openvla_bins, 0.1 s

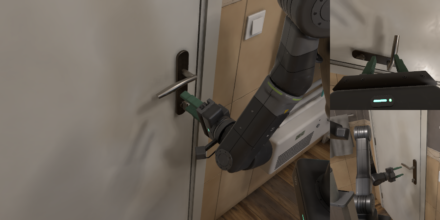R 63 -20 913, -60 -51 61, -28 -59 -76, 50. Camera 1593, -1 -76 -64

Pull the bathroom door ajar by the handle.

118 119 129 121 122 135 116
